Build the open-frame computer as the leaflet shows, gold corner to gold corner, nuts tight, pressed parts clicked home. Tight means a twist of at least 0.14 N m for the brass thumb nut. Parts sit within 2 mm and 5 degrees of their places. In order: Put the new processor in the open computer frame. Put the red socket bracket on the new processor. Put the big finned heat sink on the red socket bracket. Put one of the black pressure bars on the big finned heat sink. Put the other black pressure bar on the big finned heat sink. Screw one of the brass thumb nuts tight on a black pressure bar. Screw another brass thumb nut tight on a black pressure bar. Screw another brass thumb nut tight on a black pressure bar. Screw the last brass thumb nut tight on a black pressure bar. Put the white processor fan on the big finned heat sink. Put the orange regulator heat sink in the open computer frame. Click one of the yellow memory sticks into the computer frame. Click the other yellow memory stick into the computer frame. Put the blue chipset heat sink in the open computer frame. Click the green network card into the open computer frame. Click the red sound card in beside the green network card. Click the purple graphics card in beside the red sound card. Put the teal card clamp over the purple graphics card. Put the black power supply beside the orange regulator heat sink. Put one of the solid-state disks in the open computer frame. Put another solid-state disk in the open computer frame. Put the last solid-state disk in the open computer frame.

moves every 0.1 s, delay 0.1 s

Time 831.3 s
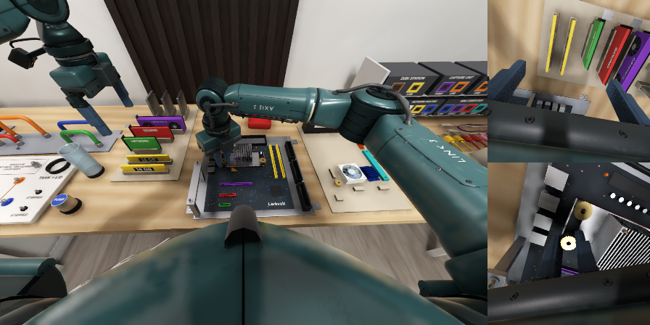C550 R487599335502600499586499551018e559543316 L423562341500600500499500600110e381524282 E500550

R499500502500554500500
R500500502500553500500
R500500502501553500500
R500500502501553500500
R500500502501554500500
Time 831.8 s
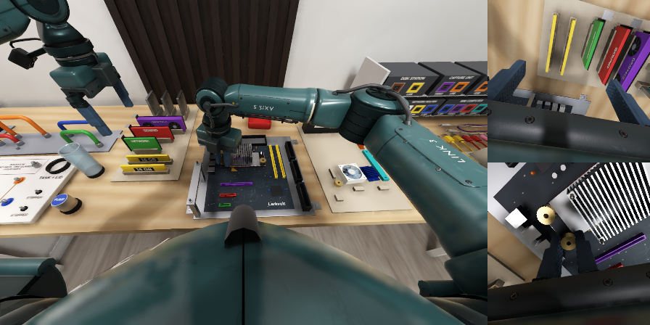C550 R487599336501600499589499454018e559544316 L423563341500600500499500600110e381524282 E500550

R500500502501554500500
R500500501501553500500
R500500501500550500500
R500500501500531500500
R500500501501511500500
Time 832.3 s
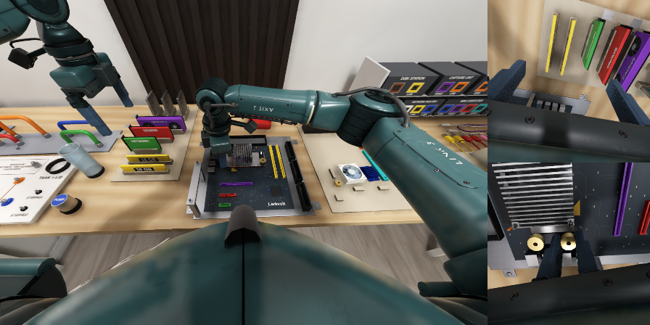C550 R487599336501600499514499401018e559545316 L423563341500600500499500600110e381524282 E500550

hold
hold
R500500501500500500510
R500500501500500500507
hold
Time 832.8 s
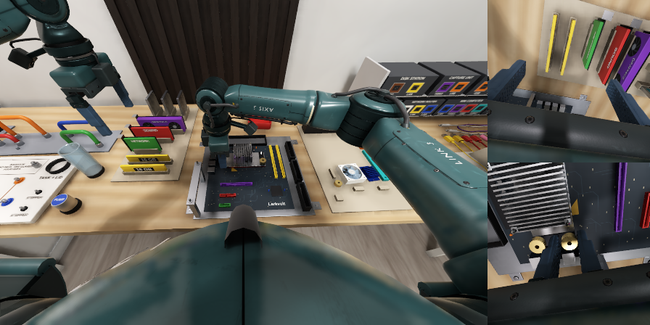C550 R487599336501600499509499400028e559545316 L423563341500600500499500600110e381524281 E500550

hold
R500500500500496500500
R500500500500477500500
R500500500500457500500
R500500500500449500500
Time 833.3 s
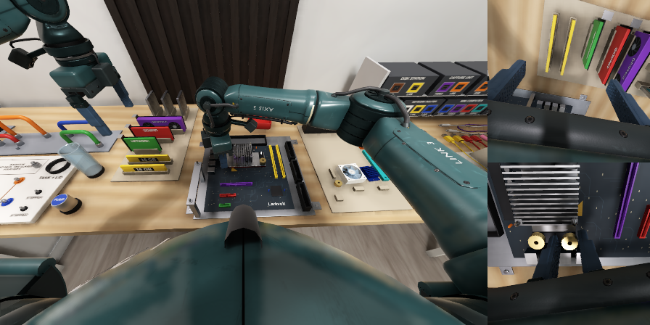C550 R487599336501600500533499406025e559545316 L423563341500600500499500600110e381524281 E500550

R500500500500447500500
R500500500500447500500
R500500500500447500500
R500500500500446500500
R500500500500447500500
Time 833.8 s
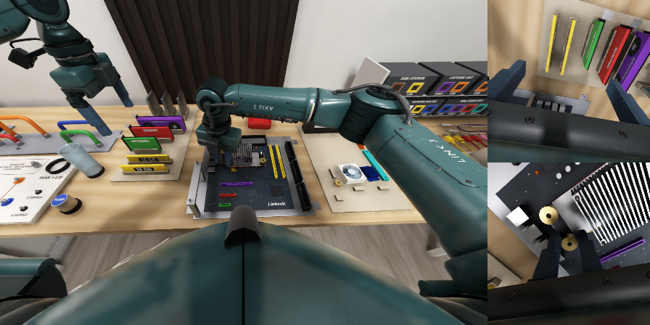C550 R487599336501600500597499477025e559543316 L423563341500600500499500600110e381524281 E500550

R500500500500447500500
R500500500500447500500
R500500500500447500500
R500500500500447500500
R500500500500447500500
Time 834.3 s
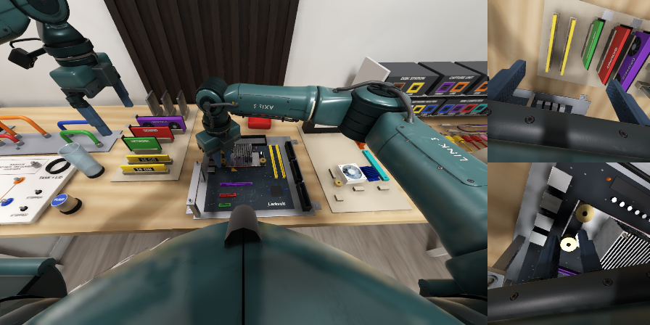C550 R487599336501600500571499571025e559542316 L423563341500600500499500600110e381524282 E500550

R500500500500447500500
R500500500500447500500
R500500500500446500500
R500500500500446500500
R500500500500447500500
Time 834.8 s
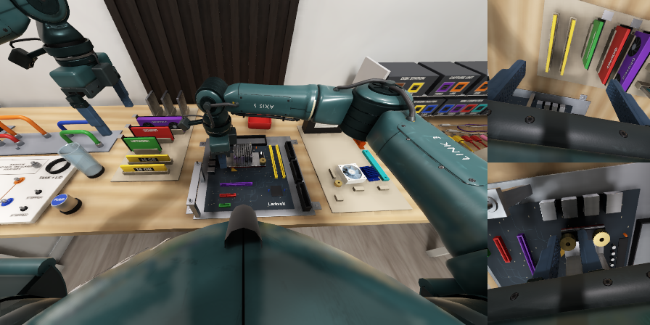C550 R487599336501600500477500597025e559541316 L423563341500600500499500600110e381524282 E500550

R500500500500447500500
R500500500500447500500
R500500500500447500500
R500500500500447500500
R500500500500446499500
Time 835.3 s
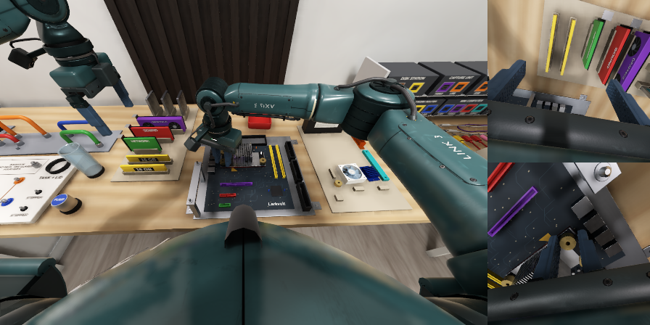C550 R487599336501600500405501532025e559541316 L423563341500600500499500600110e381524281 E500550

R500500500500446499500
R500500500500447500500
R500500500500447500500
R500500500500447500500
R500500499500450500500
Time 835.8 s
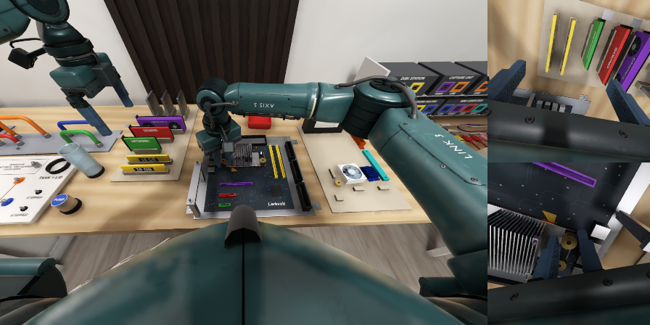C550 R487599336501600500423501436025e559540316 L423563341500600500499500600110e381524281 E500550

R500500500500469500500
R500500500
hold
R500500500500500500487
hold
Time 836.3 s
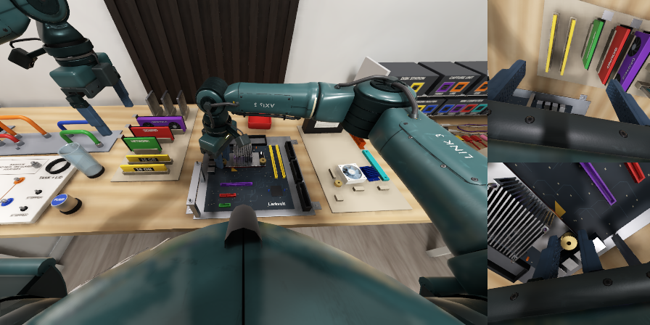C550 R487599336501600500452500412025e559540316 L423563341500600500499500600110e381524281 E500550

hold
hold
R500500500500504500500
R500500500500523500493
R500500500500542500504
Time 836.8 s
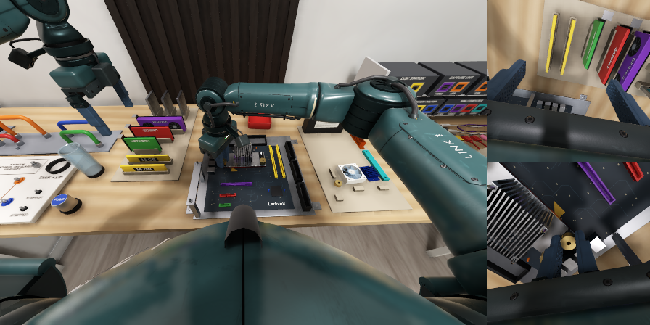C550 R487599336501600500446500416018e559540316 L423563341500600500499500600110e381524282 E500550

R500500500500551500500
R500500500500553500500
R500500500500553500500
R500500500500553500500
R500500500500553500500
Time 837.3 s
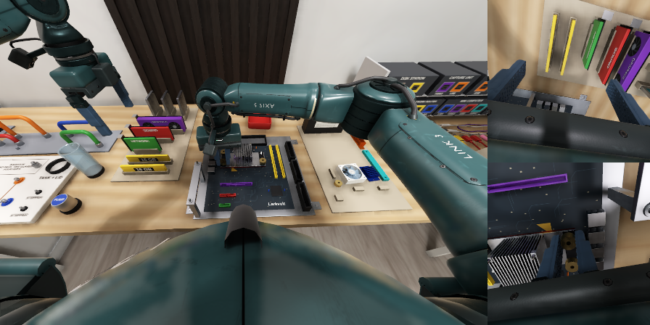C550 R487599336501600500400501497018e559540316 L423563341500600500499500600110e381524282 E500550

R500500500500554500500
R500500500500554500500
R499500500500553500500
R499500500500553500500
R499500500500553501500
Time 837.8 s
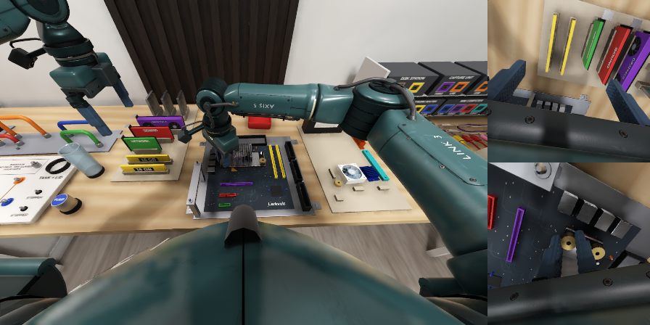C550 R487599336501600500445501584018e559541316 L423562341500600500499500600110e381524282 E500550

R499500501500553501500
R499500501500553500500
R499500501500554500500
R499500501500554500500
R499499501501553500500
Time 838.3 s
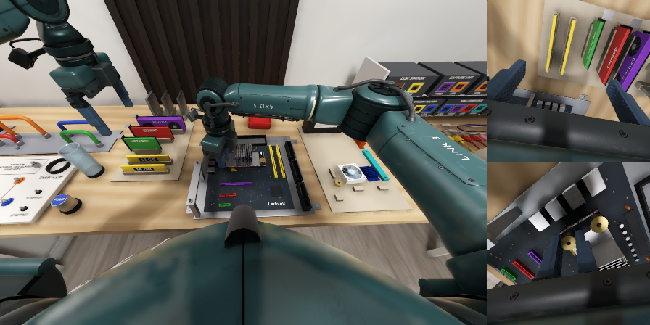C550 R487599336501600499543500590018e559541316 L423562341500600500499500600110e381524282 E500550

R499499501501553500500
R499499501501553501500
R499499502501553500500
R499499502500553500500
R500499502500554500500
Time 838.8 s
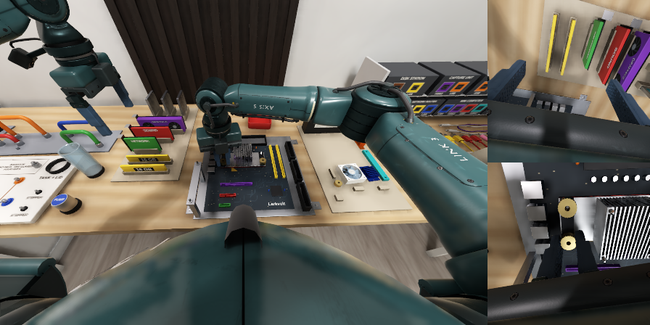C550 R487599336501600499599499512018e559542316 L423562341500600500499500600110e381524282 E500550

R500499502501554500500
R500499502501553500500
R500499502501553500500
R500499502501554500500
R500499502501553500500
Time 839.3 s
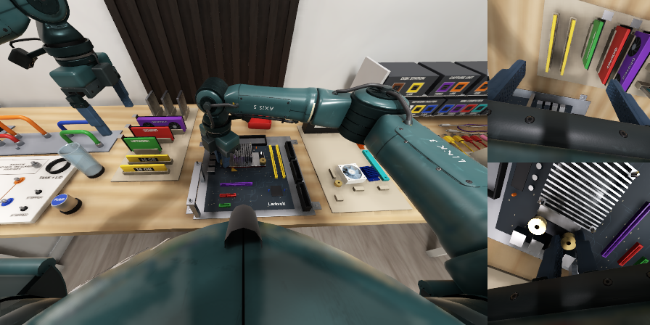C550 R487599335501600499562499422018e559543316 L423562341500600500499500600110e381524282 E500550

R500499502501550500500
R500499501500531500500
R500499501500511500500
hold
hold
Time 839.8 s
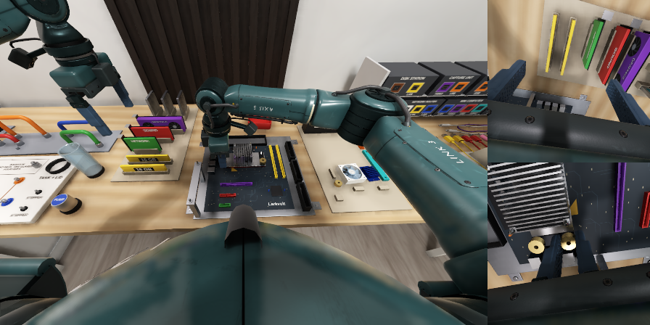C550 R487599336501600499509499400018e559544316 L423563341500600500499500600110e381524282 E500550

R500499501501499500510
R500499501501499500507
R500499501500500500500
hold
R500500500500496500500
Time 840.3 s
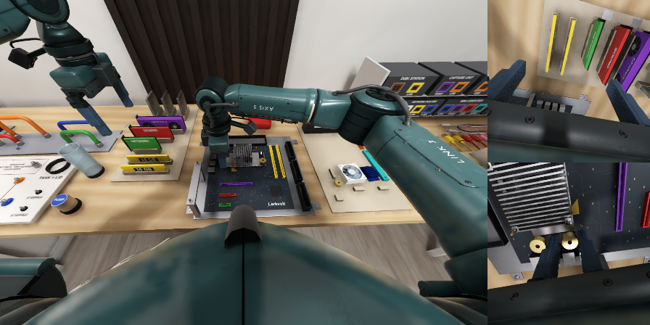C550 R487599336501600500509500400025e559544316 L423563341500600500499500600110e381524281 E500550

R500500500500477500500
R500500500500457500500
R501501500500449500500
R501500500500447500500
R500500500500446500500
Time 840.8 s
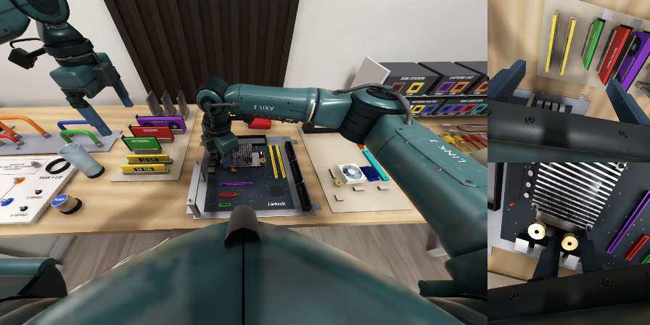C550 R487599336501600500567499425025e559543316 L423563341500600500499500600110e381524281 E500550

R499500500500447500500
R500500500500447500500
R500500500500446500500
R500500500500447500500
R500500500500447500500
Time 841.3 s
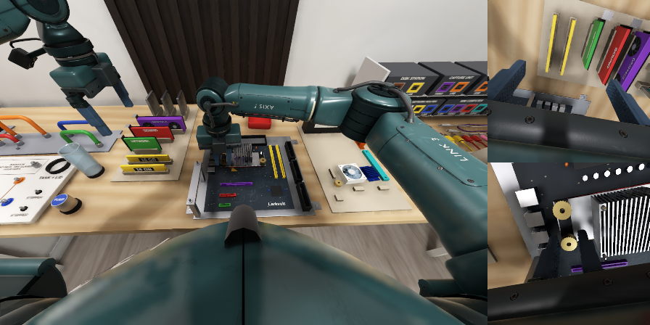C550 R487599336501600500598499518025e559542316 L423563341500600500499500600110e381524281 E500550

R500500500500447500500
R500500500500447500500
R500500500500447500500
R500500500500446500500
R500500500500446500500
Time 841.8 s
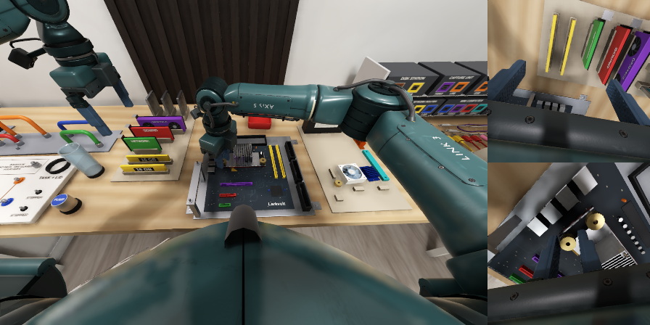C550 R487599336501600500537500593025e559541316 L423563341500600500499500600110e381524281 E500550

R500500500500447500500
R500500500500447500500
R500500500500447500500
R500500500500447500500
R500500500500447500500
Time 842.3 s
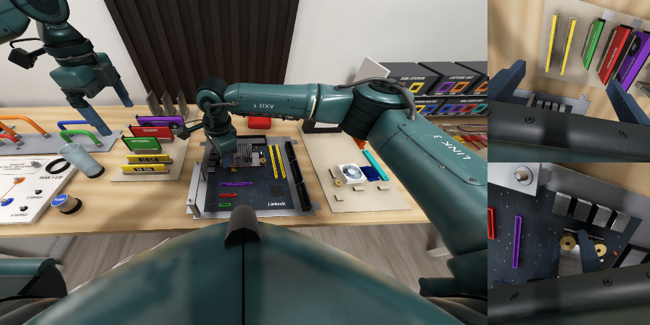C550 R487599336501600500440501580025e559541316 L423563341500600500499500600110e381524281 E500550

R500500500500447500500
R500500500500446500500
R500500500500446500500
R500500499500447500500
R500500499500447500500
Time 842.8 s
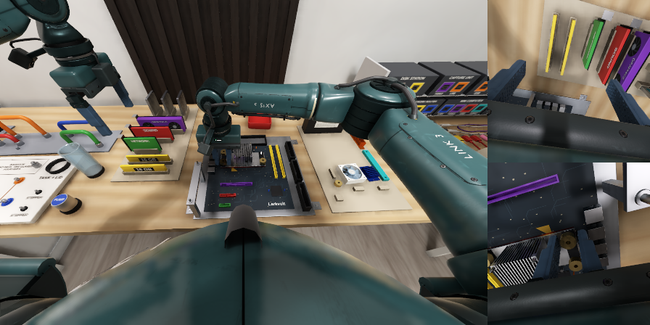C550 R487599336501600500400501491025e559540316 L423563341500600500499500600110e381524281 E500550

R500500500500447499500
R500500500500447499500
R500500500500450500500
R500500500500469500500
R500500500500489500500
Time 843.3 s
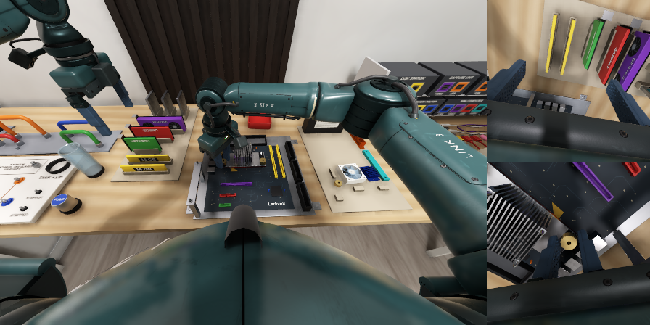C550 R487599336501600500449500414025e559540316 L423563341500600500499500600110e381524281 E500550

hold
R500500500500500500487
hold
hold
hold
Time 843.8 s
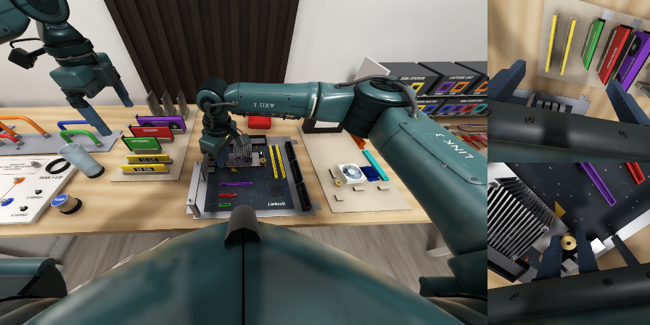C550 R487599336501600500453500412019e559540316 L423563341500600500499500600110e381524282 E500550

R500500501500504500500
R500500501500523500493
R500500501500543500504
R500500501500552500500
R500500501500553500500
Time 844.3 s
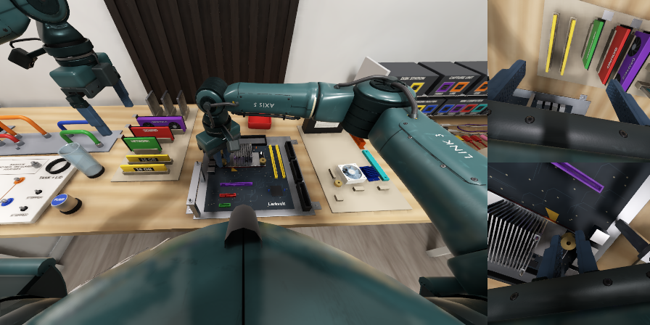C550 R487599336501600500420501440018e559540316 L423563341500600500499500600110e381524282 E500550

R500500501500553500500
R500500501500554500500
R500500501500554500500
R500500501500554500500
R500500501500554500500
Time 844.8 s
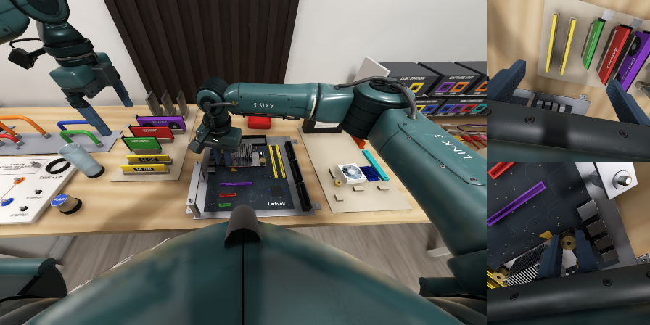C550 R487599336501600499407501536018e559540316 L423562341500600500499500600110e381524282 E500550

R500500501500554500500
R500500501500553500500
R500500501500553500500
R499500501500554500500
R499500501500554500500
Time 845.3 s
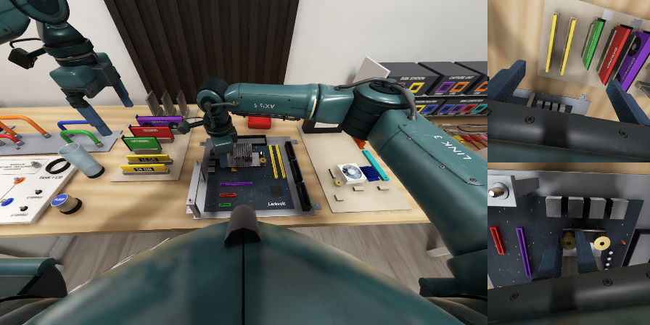C550 R487599336501600499482501598018e559541316 L423562341500600500499500600110e381524282 E500550

R499500501500553500500
R500499501500553500500
R500499501500554500500
R499499501500554500500
R499499501500554500500
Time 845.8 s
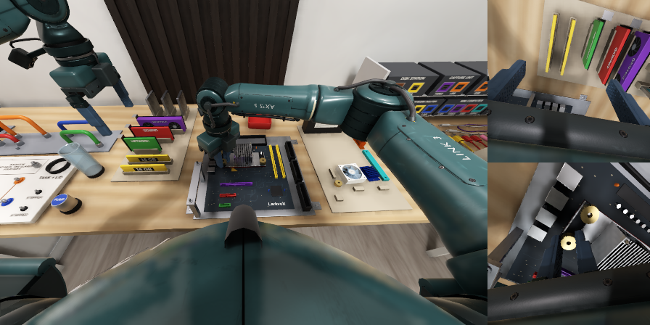C550 R487599336501600499574500567018e559541316 L423563341500600500499500600110e381524282 E500550

R500499501501554500500e499505500
R500499501501554500500
R500499501500554500500
R500499501500553500500
R500499501500553500500
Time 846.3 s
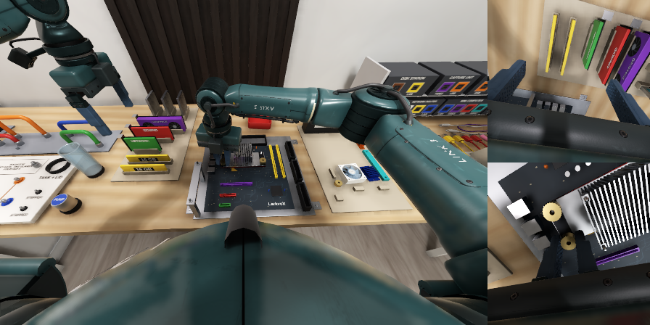C550 R487599336501600499596499472018e559543316 L423562341500600500499500600110e381524282 E500550

R500499501500553500500
R500499501500553500500
R500499501500553500500
R500499501500550500500
R500499501500531500500
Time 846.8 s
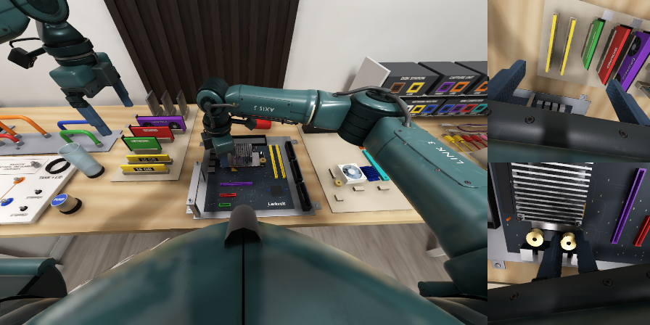C550 R487599336501600500527499404018e559545316 L423562341500600500499500600110e381524282 E500550

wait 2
R500499501500500500500
hold
R500499501500500500510
R500499501500500500507
hold
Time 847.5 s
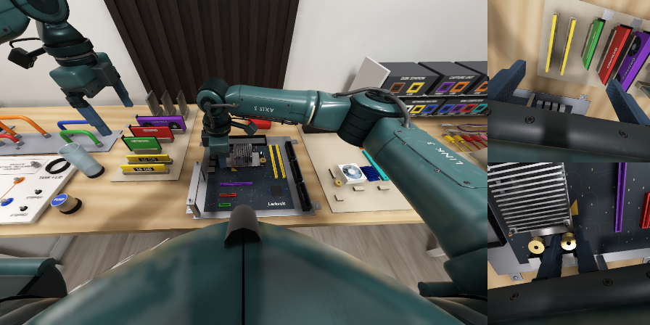C550 R487599336501600500509500400020e559545316 L423562341500600500499500600110e381524282 E500550

hold
R500500500500496500500
R500500500500477500500
R500500500500457500500
R500500500500448500500
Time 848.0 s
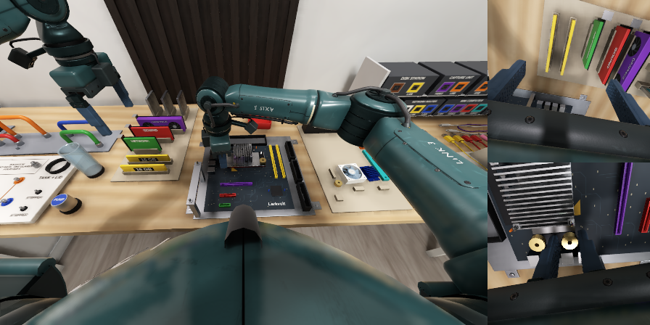C550 R487599336501600500524500403025e559545316 L423562341500600500499500600110e381524282 E500550

R500500500500447500500
R500500500500447500500
R500500500500447500500
R500500500501447500500
R500500500501447500500
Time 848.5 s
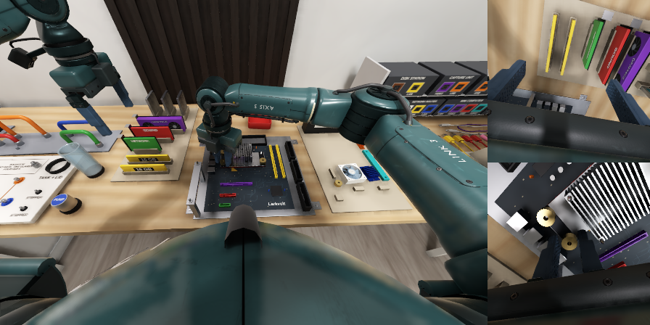C550 R487599336501600499595499468025e559543316 L423562341500600500499500600110e381524282 E500550

R500500500500446500500
R500500500500447500500
R500500500500447500500
R500500500500447500500
R500500499500447500500
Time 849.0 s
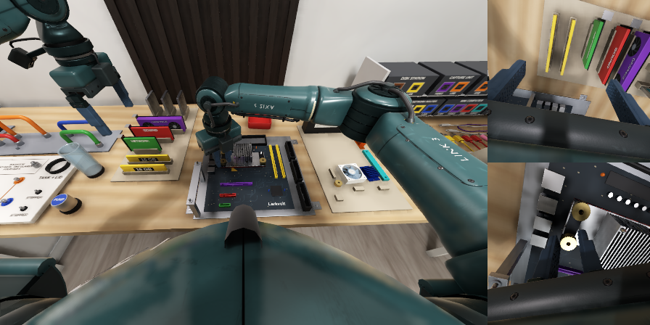C550 R487599336501600500577500564025e559542316 L423562341500600500499500600110e381524282 E500550

R500500499500447500500
R500500500500447500500
R500500501500447500500
R500500500500447500500
R500500500500447500500
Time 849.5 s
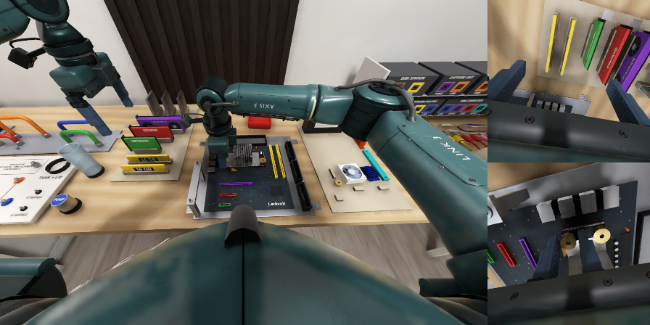C550 R487599336501600500487501599025e559541316 L423562341500600500499500600110e381524282 E500550

R500500500500447500500
R500500500500446500500
R500500500500447500500
R500500500500447500500
R500500500500447500500
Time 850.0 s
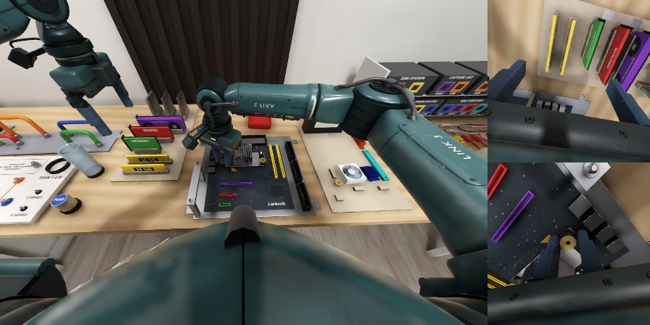C550 R487599336501600500409501541025e559541316 L423562341500600500499500600110e381524282 E500550

R500500500500446500500
R500500500500447500500
R500500500500447500500
R500500500500447500500
R500500500500451500500
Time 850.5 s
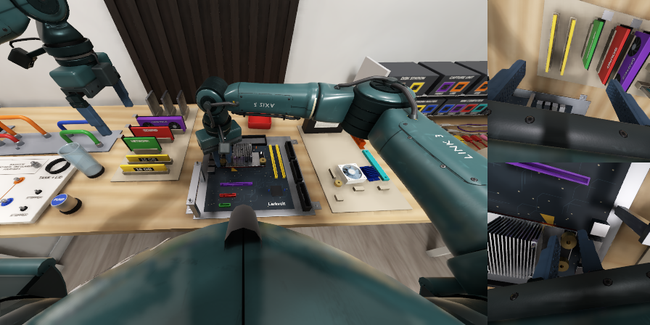C550 R487599336501600500417500444025e559540316 L423562341500600500499500600110e381524282 E500550

R500500500500469500500
hold
hold
R500500500500500500487
hold
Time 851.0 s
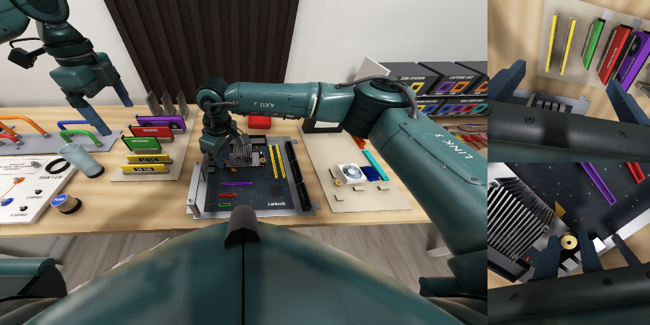C550 R487599336501600500452500412025e559540316 L423562341500600500499500600110e381524282 E500550

hold
hold
R500500500500504500500
R500500500500523500493
R500500500500543500504
